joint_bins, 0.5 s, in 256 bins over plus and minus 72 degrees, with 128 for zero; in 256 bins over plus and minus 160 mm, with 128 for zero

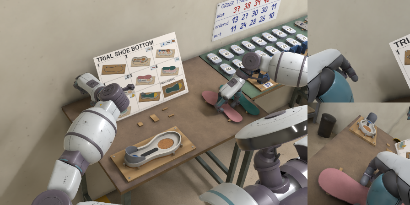R joints 130 71 -100 102 125 -65 -65, 662 -336 6, -1 3 -100, 6 100 3, 26, tips 24 25 135, 25 89 135, 8 54 89. L joints 125 56 -78 113 30 -75 80, 873 264 212, 52 3 -85, -81 -28 -51, 49, tips 21 -11 153, 21 -106 155, 8 -54 93. Torso joints 290. Base. Camera -260 717 1249, 61 -42 -67, -55 -84 3

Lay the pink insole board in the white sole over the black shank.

131 129 130 130 127 128 136 22 129 130 127 129 126 127 128 128 123 128 128 128 128 128 128 128 104 128 128 128 128 128 128 128 128 128 128 128 128 128
